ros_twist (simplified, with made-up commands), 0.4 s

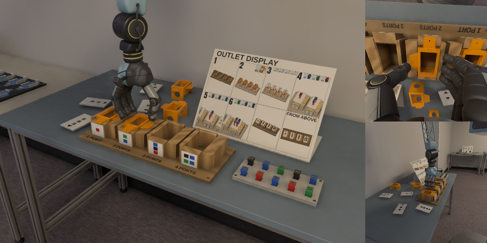R 515 -17 103, 2 -5 -100, -23 97 -5, 75, tips 0 -51 176, 30 48 178, 0 48 178, -30 48 178. Camera -120 -791 577, 66 60 -46, 68 -74 1

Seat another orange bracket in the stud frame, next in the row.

twist: {linear: {x: 0.173, y: 0.069, z: 0.028}, angular: {x: 0.01, y: 0.02, z: 0.02}}
gripper: {position: 0.076}
thumb: {thumb_x: 0.000, thumb_y: 0.000, thumb_z: 0.000}
index: {index_x: 0.000, index_y: 0.000, index_z: 0.000}
middle: {middle_x: 0.000, middle_y: 0.000, middle_z: 0.000}
ring: {ring_x: 0.000, ring_y: 0.000, ring_z: 0.000}
